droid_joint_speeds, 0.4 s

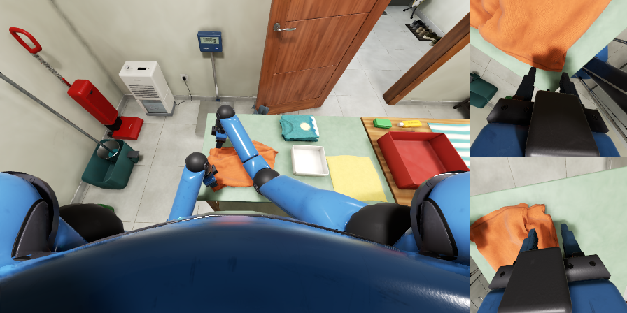R joints -29 29 74 11 -96 -59, 547 87 905, 2 22 -98, 100 -1 2, 49. L joints -19 -13 128 4 -111 -41, 335 112 901, 5 -9 -99, -88 -47 -1, 50. Torso joints 718. Base. Head 0 63. Camera 93 0 1624, 45 0 -89, 0 -100 0

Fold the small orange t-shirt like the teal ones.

[-0.12, 0.12, -0.32, -0.06, 0.15, 0.09, 0.52, -0.14, -0.06, -0.08, -0.08, 0.06, 0.22, 0.47, 0.000, 0.000, 0.000, 0.000, 0.00, 0.00]
